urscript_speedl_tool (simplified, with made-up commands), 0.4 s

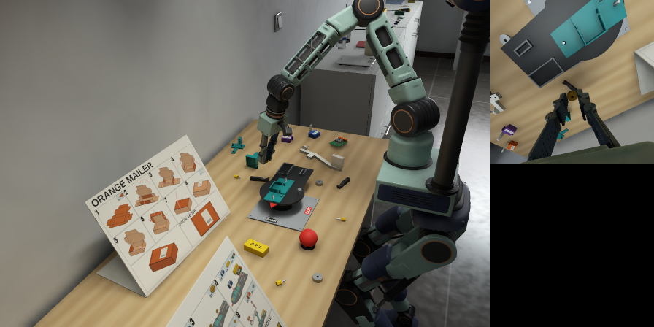R 40 743 1323, -18 97 18, -70 0 -71, 24. Base. Camera 865, -2 50 86, 100 4 0

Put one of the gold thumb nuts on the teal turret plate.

speedl(in_tool([0.194, 0.172, -0.068, -0.09, -0.03, -0.41]), a=5)
rq_move(255)
set_base([0.000, 0.000, 0.000])
